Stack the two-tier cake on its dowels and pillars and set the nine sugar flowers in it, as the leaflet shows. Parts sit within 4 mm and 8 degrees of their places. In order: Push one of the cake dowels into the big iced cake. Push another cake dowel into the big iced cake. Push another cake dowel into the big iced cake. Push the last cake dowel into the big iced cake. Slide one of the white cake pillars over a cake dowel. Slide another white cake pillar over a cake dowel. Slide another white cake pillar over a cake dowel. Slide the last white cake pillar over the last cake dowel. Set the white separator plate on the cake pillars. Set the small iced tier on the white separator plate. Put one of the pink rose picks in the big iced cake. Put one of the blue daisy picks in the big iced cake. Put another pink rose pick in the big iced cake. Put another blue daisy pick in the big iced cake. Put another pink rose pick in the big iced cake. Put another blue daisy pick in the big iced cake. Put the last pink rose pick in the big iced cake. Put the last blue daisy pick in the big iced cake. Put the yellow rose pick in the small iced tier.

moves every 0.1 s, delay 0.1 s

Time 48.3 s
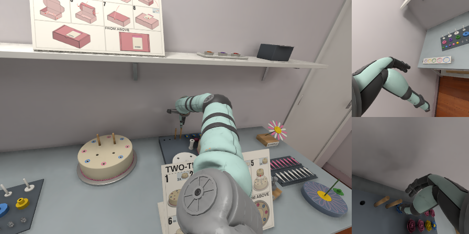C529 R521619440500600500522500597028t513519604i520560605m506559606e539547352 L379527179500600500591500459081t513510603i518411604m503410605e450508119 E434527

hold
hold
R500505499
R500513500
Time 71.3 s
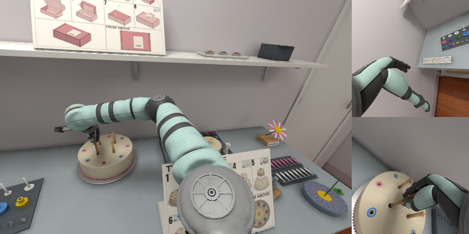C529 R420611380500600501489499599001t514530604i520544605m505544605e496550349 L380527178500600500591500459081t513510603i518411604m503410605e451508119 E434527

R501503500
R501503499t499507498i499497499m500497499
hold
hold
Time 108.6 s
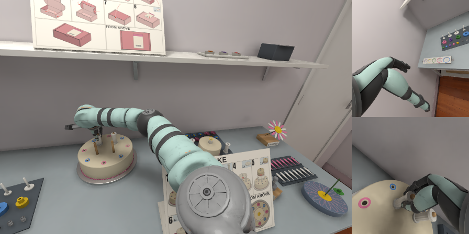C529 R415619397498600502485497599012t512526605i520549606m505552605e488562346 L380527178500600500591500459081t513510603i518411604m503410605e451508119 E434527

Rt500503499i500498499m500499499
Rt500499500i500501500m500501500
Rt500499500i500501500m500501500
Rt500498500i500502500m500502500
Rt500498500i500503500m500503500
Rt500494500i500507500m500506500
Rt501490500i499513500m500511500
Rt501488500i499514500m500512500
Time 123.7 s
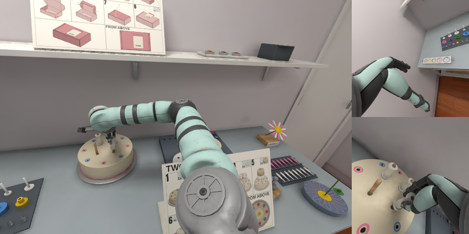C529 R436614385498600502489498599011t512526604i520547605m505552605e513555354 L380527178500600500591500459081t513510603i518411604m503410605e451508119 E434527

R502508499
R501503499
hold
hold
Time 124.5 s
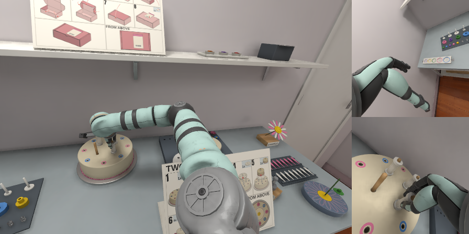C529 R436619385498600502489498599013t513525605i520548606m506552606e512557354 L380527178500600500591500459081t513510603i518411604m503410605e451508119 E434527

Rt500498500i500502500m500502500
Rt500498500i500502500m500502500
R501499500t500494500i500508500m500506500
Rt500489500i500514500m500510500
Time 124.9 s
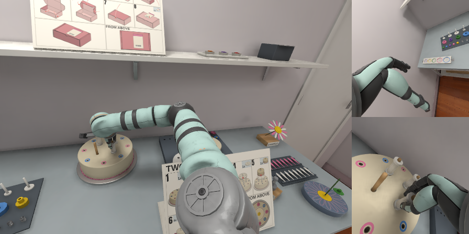C529 R436619385498600502489498599017t513523605i520550605m506554606e512557353 L380527178500600500591500459081t513510603i518411604m503410605e451508119 E434527

Rt500488500i500516500m500512500
Rt500492500
hold
hold
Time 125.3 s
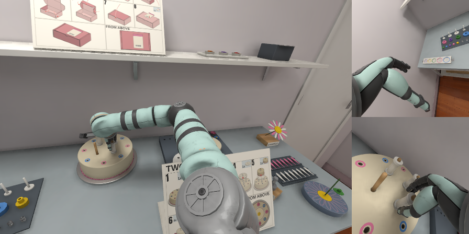C529 R436619385498600502489498599042t513512605i520566605m506566606e512557353 L380527178500600500591500459081t513510603i518411604m503410605e451508119 E434527

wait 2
R501496499
R501485499
R502474500
R507473503500501500500
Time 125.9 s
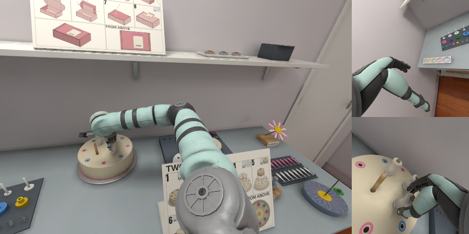C529 R436616385498600502489498599044t513511605i520567605m506567606e513556353 L380527178500600500591500459081t513510603i518411604m503410605e451508119 E434527

R515479505500502500500
R529490511500503500500
R541499517499505500500
R547503519499506499500
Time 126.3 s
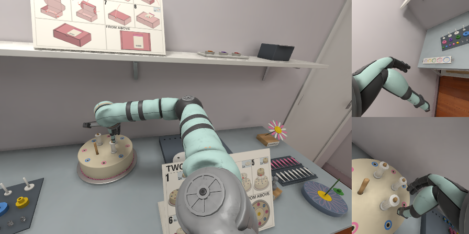C529 R443608388498600502492498600044t513511605i520567605m506567606e520551354 L380527178500600500591500459081t513510603i518411604m503410605e451508119 E434527

R549504519500506499500
R548504519500506500500
R548503519499506500500
R548503518499506499500
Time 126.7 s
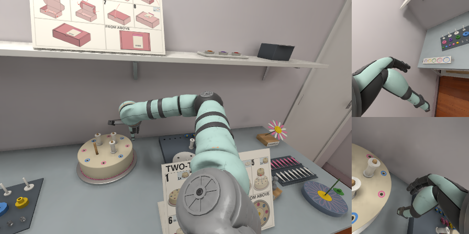C529 R463611396498600502501498600044t513511605i520567605m506567606e534546352 L380527178500600500591500459081t513510603i518411604m503410605e450508119 E434527

R548503517500506499500
R548503516500506500500
R549503515500506500500
R550503514500506499500
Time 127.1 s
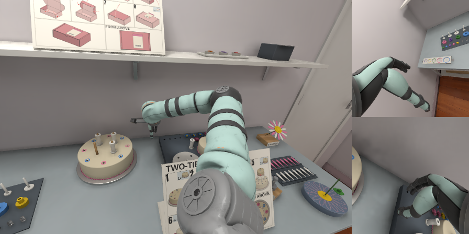C529 R488613405499600501511499599044t513511605i520567605m506567606e547538347 L380527178500600500591500459081t513510603i518411604m503410605e450508119 E434527

R550503512500506499500
R550503511500506500500
R550503511499506500500
R550503511499507499500
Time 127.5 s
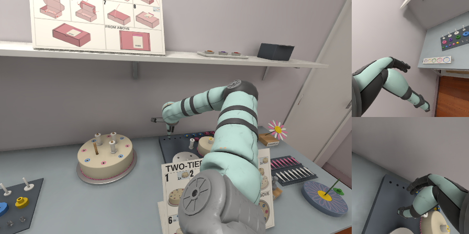C529 R507615410499600501519499598044t513511605i520567605m506567606e551533344 L379527178500600500591500459081t513510603i518411604m503410605e450508119 E434527

R550503510500506499500
R546503509500505500500
R540504509500505500500
R527509506500504500500
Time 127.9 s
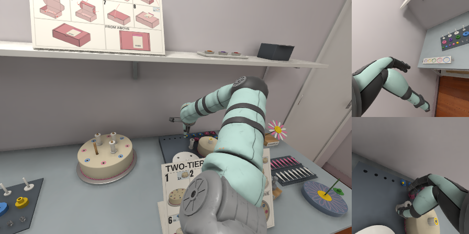C529 R528617415500600500528500596044t513511605i520567605m506567606e554529341 L379527178500600500591500459081t513510603i518411604m503410605e450508119 E434527

R514512502
R506508500
hold
hold
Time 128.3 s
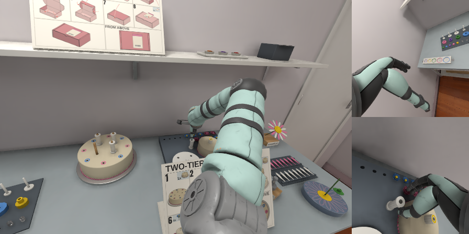C529 R536622417500600499531501595044t513511605i520567605m506567606e554531342 L379527178500600500591500459081t513510603i518411604m503410605e450508119 E434527

hold
hold
R501505499501501500500
R501512499
R501516499
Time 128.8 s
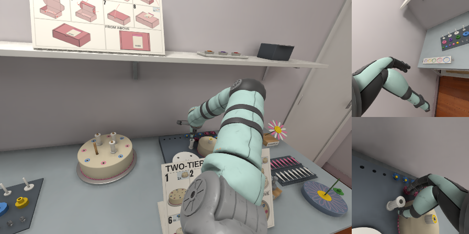C529 R536623417500600500532500595044t513511605i520567605m506567606e553532343 L379527178500600500591500459081t513510603i518411604m503410605e450508120 E434527

R501518499
R501515499500500499500
R501509499
R501504499
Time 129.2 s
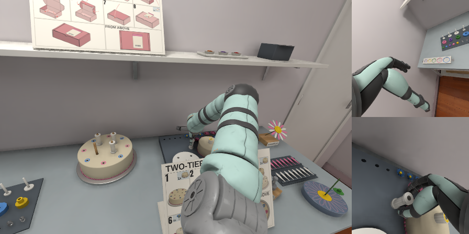C529 R536631417500600500532500595044t513511605i520567605m506567606e552536345 L379527178500600500591500459081t513510603i518411604m503410605e450508119 E434527

hold
hold
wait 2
Rt500504500i500497500m500497500
Rt500507500i500495500m500494500
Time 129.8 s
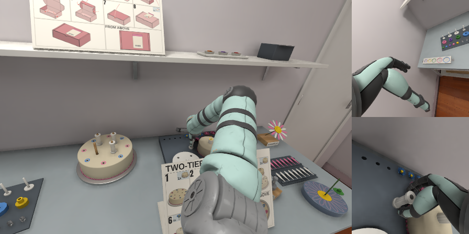C529 R537633417501600500532500595043t513511605i520567605m506567606e551537346 L379527178500600500591500459081t513510603i518411604m503410605e450508119 E434527

hold
Rt500505500i500495500m500494500
Rt500505500i500495500m500494500
Ri500495500m500494500
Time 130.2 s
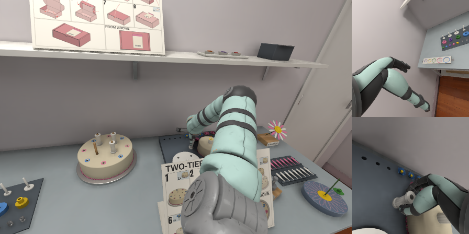C529 R537633417501600500532500595030t513518605i520561605m506560606e551537346 L379527178500600500591500459081t513510603i518411604m503410605e450508119 E434527

Rt500505500i500495500m500494500
Rt500505500i500494500m500494500
Rt500505500i500494500m500494500
Rt500505500i500494500m500494500
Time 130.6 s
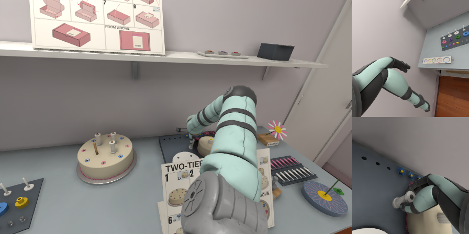C529 R537633417501600500532500595018t513523605i520555606m506553606e551537346 L379527178500600500591500459081t513510603i518411604m503410605e450508119 E434527

Rt500501500i500494500m500498500
Ri500494500m500499499
Rt500506498i500498499m500496498
Rt501511497i499498498m499494498
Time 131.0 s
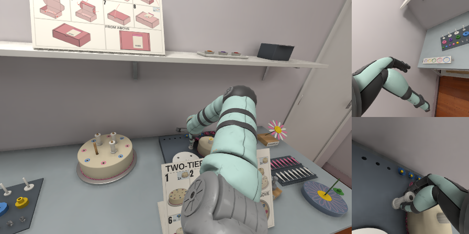C529 R537632417501600500532500595015t513523605i520550606m506551606e551537346 L379527178500600500591500459081t513510603i518411604m503410605e450508119 E434527

R500496499t501512497
R501483499500499500500i499497499
R501469499500498500500
R499457499500496500500t500509498i500495499
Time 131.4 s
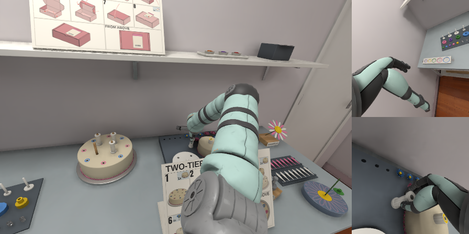C529 R537628417501600500531500595013t513525605i520551605m505551606e552536344 L379527178500600500591500459081t513510603i518411604m503410605e450507119 E434527

R494452499500494501500e513479485
R481457503500493501500t500510497m500494497
R467466507500493500500t501511497i499495498
R457477510500493500500m500493497
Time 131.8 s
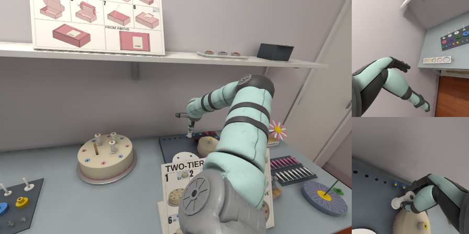C529 R530610419500600500522500598013t513525605i520551606m505550606e556528340 L379527178500600500591500459081t513510603i518411604m503410605e450508120 E434527

R451485511500492500500
R450489511500492500500
R450491511500493500500t500512496
R450491511501493500500
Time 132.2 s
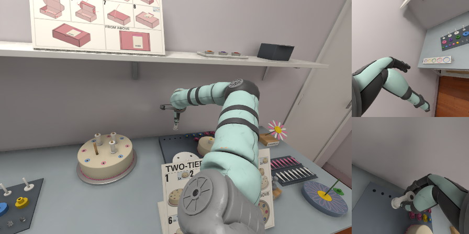C529 R509604423501600499511500599013t513525605i520550605m505550606e551533344 L379527178500600500591500459081t513510603i518411604m503410605e450508119 E434527

R450491510501493501500
R450491510501493501500
R450491509501493500500
R450491503501492500500
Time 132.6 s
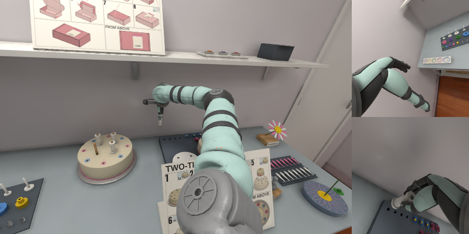C529 R483600429501600500499500600012t513525604i520551605m505550606e535545352 L379527178500600500591500459081t513510603i518411604m503410605e450508119 E434527

R450491496501492501500
R452490487501493501500e472504502 Le500500500
R455490478501493500500
R459490469501493500500
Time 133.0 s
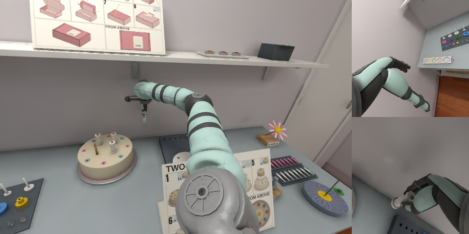C529 R464597426500600500489500599012t513525604i520551605m505550606e525548353 L380527178500600500591500459081t513510603i518411604m503410605e450508119 E434527

R462491464500493501500
R464490462500493501500
R465491462500492500500
R465492462500492500500
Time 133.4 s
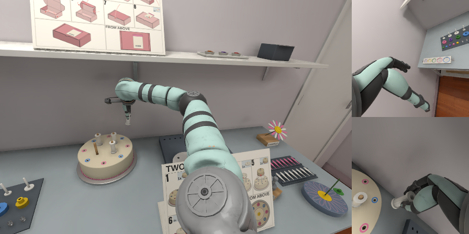C529 R445594409500600501476499597012t513525604i520550605m505550606e519547353 L380527178500600500591500459081t513510603i518411604m503410605e450508119 E434527

R465491461500493500500
R464491461499493500500
R465491462499493500500
R468492465500493500500
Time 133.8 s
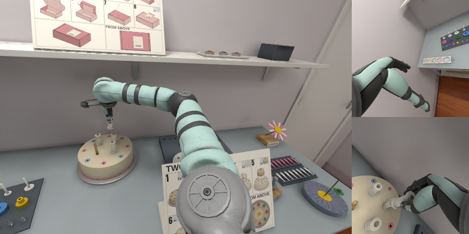C529 R429590392500600501466499594012t513525604i520550605m505550606e510548353 L380527178500600500591500459081t513510603i518411604m503410605e451508119 E434527

R473494470500494500500e478499496
R483503480500496501500e487499497
R493512490e494504499
R499510497
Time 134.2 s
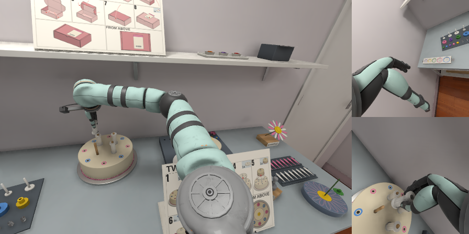C529 R420592383500600501460499592012t513525604i520550605m505550606e505548352 L380527178500600500591500459081t513510603i518411604m503410605e451508119 E434527

R501503500499500500500
hold
hold
R499509493504500498500
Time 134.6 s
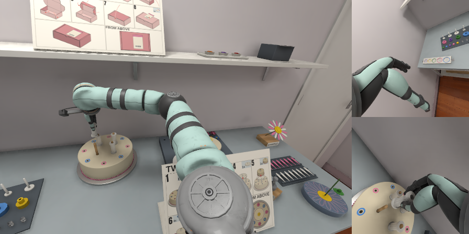C529 R420594383500600500460500592012t513525604i520550605m505550606e504549352 L380527178500600500591500459081t513510603i518411604m503410605e450508119 E434527

R497519488507500497500
R497518492505500498500
R500512497
R501507499
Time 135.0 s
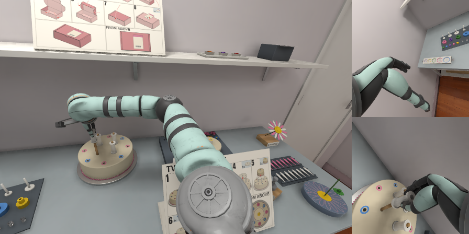C529 R419601380503600507460495591012t513525604i520550605m505550606e502551351 L380527178500600500591500459081t513510603i518411604m503410605e451508119 E434527

R501505500
R502504500
R501503499
R501501499
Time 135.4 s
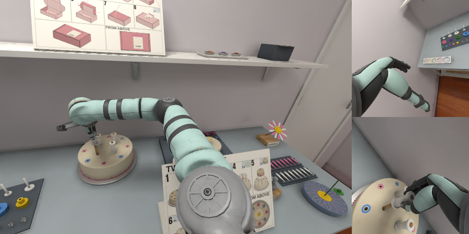C529 R419604380503600507460495591012t513525604i520550605m505550606e502553351 L380527178500600500591500459081t513510603i518411604m503410605e450508119 E434527

hold
hold
hold
R501507499
R502517499
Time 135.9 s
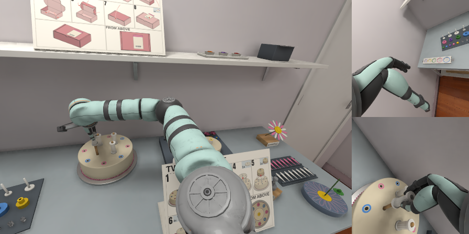C529 R419605380503600507460495591012t513525604i520550605m505550606e502554351 L380527178500600500591500459081t513510603i518411604m503410605e450508119 E434527

R502523499
R501525499t500511497i499494498
R501521499
R501514499
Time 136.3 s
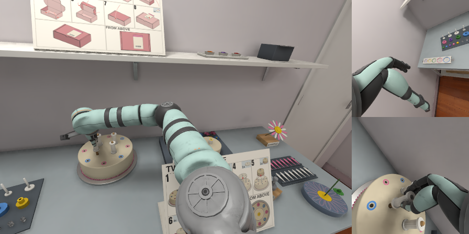C529 R419614380503600507460495591012t513525604i520550605m505550606e501558351 L380527178500600500591500459081t513510603i518411604m503410605e451508119 E434527

R502508500
R502504500
hold
hold
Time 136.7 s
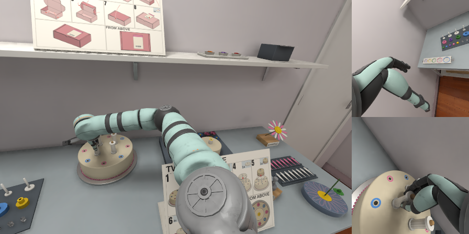C529 R419619380503600507460495591012t513525604i520550605m505550606e501560351 L380527178500600500591500459081t513510603i518411604m503410605e451508119 E434527

Rt501509498i499496499m500494498
Rt500503499i500499499m500498499
Rt500499500i500501500m500501500
Rt500499500i500501500
Rt500498500i500502500m500502500
Rt500498500i500503500m500503500
Rt500494500i500506500m500508500
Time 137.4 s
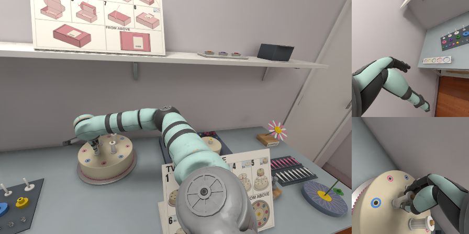C529 R419619380503600507460495591016t513523605i520552605m505552606e501560351 L380527178500600500591500459081t513510603i518411604m503410605e450508119 E434527

Rt500490500i500511500m500512499
Rt500489500i500513500m500513499
Rt500493500
hold
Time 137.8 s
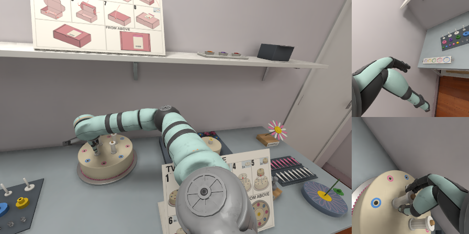C529 R419619380503600507460495591035t513515605i520562605m506563605e501560351 L380527178500600500591500459081t513510603i518411604m503410605e451508119 E434527

hold
hold
hold
R501496499
R501484499
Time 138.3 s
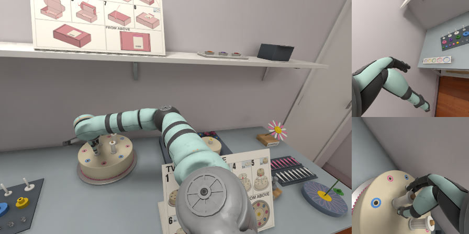C529 R419619380503600507460495591044t512511605i520567605m506568605e501560351 L380527178500600500591500459081t513510603i518411604m503410605e451508119 E434527

R501471499
R501464499500502500500
R504462499500504500500
R518468499499507500500
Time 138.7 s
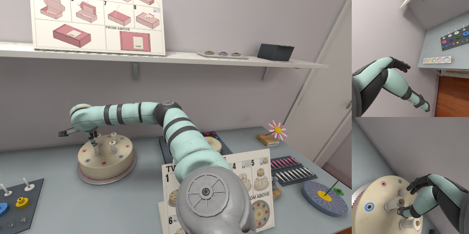C529 R419607380503600507461495592044t512511605i520567605m506568605e502556351 L380527178500600500591500459081t513510603i518411604m503410605e450508119 E434527

R534476499499510501500
R547488500499511501500
R553500500499512500500e538485504
R555506499499512500500
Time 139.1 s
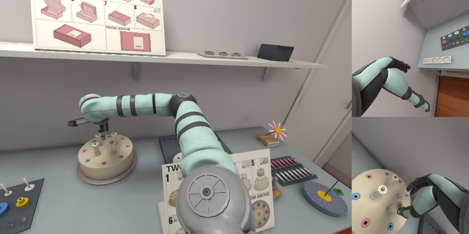C529 R438600380502600505478495597044t512511605i520567605m506568605e517547353 L380527178500600500591500459081t513510603i518411604m503410605e450508119 E434527

R555507499499512500500
R555508499498512500500
R555507500498512500500
R555507500499512500500
